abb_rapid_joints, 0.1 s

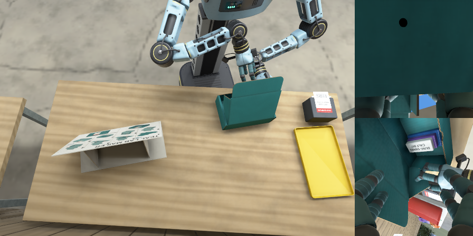R joints 60 35 -76 138 32 -88 -68, 397 -2 1007, 57 32 -75, -80 40 -44, 84, tips 19 -50 131, 19 50 131, -19 50 131, -19 -50 131. L joints 29 36 -87 109 -56 -84 17, 481 118 903, 99 10 -5, -11 99 -6, 0, tips 18 9 130, 19 -4 129, -19 -7 130, -19 6 130. Torso joints 730. Base. Camera 815 -408 1857, -32 6 -95, 18 98 0
T_ROB_R: MoveAbsJ [59.6,35.0,-75.8,138.5,32.4,-87.8,-68.2], vmax, fine, tool0;
T_ROB_R: g_MoveTo 83.6;
T_ROB_R: Set_thumb [18.7,-50.0,130.9];
T_ROB_R: Set_index [18.6,49.8,131.0];
T_ROB_R: Set_middle [-18.6,49.9,130.9];
T_ROB_R: Set_ring [-18.6,-49.9,130.8];
T_ROB_L: MoveAbsJ [29.4,36.3,-86.8,108.6,-56.1,-83.8,17.1], vmax, fine, tool0;
T_ROB_L: g_MoveTo 0.0;
T_ROB_L: Set_thumb [18.4,8.8,129.9];
T_ROB_L: Set_index [18.6,-4.0,129.0];
T_ROB_L: Set_middle [-18.6,-7.0,129.9];
T_ROB_L: Set_ring [-18.6,6.0,130.0];
Set_torso [729.7];
Set_base [0.0,0.0,0.0];

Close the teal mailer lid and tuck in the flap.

T_ROB_R: MoveAbsJ [67.5,34.6,-67.3,136.0,55.2,-88.1,-81.6], vmax, fine, tool0;
T_ROB_R: Set_thumb [18.7,-50.3,131.3];
T_ROB_R: Set_index [18.6,49.7,130.9];
T_ROB_R: Set_middle [-18.6,49.4,131.0];
T_ROB_R: Set_ring [-18.6,-50.5,130.5];
T_ROB_L: MoveAbsJ [29.4,36.1,-86.8,108.3,-56.3,-83.9,17.2], vmax, fine, tool0;
T_ROB_L: Set_thumb [18.5,-7.2,122.0];
T_ROB_L: Set_index [19.1,21.9,111.0];
T_ROB_L: Set_middle [-17.6,15.7,115.7];
T_ROB_L: Set_ring [-18.1,-24.7,107.6];
Set_base [0.1,0.0,0.0];
